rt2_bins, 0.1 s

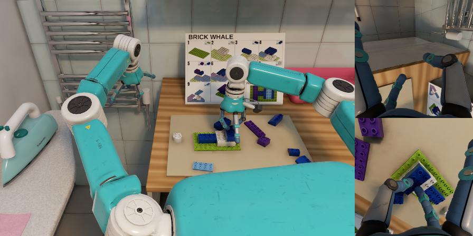R 492 -47 76, -4 0 -100, 9 100 0, 8, tips 0 -11 123, 96 0 109, 0 10 124, -96 0 108. L 682 280 139, 36 0 -93, 77 56 30, 46, tips 0 30 123, 96 0 108, 0 -30 123, -96 0 109. Base. Camera -261 229 667, 81 -10 -58, -13 -99 -1

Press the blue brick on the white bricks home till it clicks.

0 129 128 128 127 124 128 255 128 129 128 128 128 128 128 127 129 128 128 128 128 128 128 128 128 128 162 128 128 128 128 128 128 128 128 128 128 128 128 128 128 128
